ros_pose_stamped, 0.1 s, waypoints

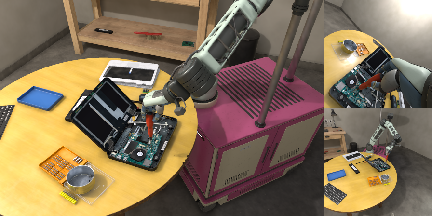R 684 292 945, 2 -11 -99, 75 -65 9, 3, tips 14 33 104, 16 62 108, 5 34 54, -8 32 49, -18 32 45. Camera 917 862 1523, -32 -68 -66, -91 42 0
pose: {position: {x: 0.6843, y: 0.2916, z: 0.9448}, orientation: {x: 0.908, y: 0.414, z: -0.013, w: 0.056}}
gripper: {position: 0.0027}
thumb: {thumb_x: 0.0137, thumb_y: 0.0327, thumb_z: 0.1040}
index: {index_x: 0.0160, index_y: 0.0618, index_z: 0.1079}
middle: {middle_x: 0.0049, middle_y: 0.0343, middle_z: 0.0539}
ring: {ring_x: -0.0081, ring_y: 0.0318, ring_z: 0.0494}
little: {little_x: -0.0176, little_y: 0.0320, little_z: 0.0454}

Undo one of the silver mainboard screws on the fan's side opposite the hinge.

pose: {position: {x: 0.6834, y: 0.2873, z: 0.9441}, orientation: {x: 0.758, y: 0.650, z: 0.004, w: 0.055}}
gripper: {position: 0.0000}
thumb: {thumb_x: 0.0148, thumb_y: 0.0448, thumb_z: 0.0995}
index: {index_x: 0.0162, index_y: 0.0477, index_z: 0.1055}
ring: {ring_x: -0.0083, ring_y: 0.0317, ring_z: 0.0497}
little: {little_x: -0.0179, little_y: 0.0320, little_z: 0.0463}
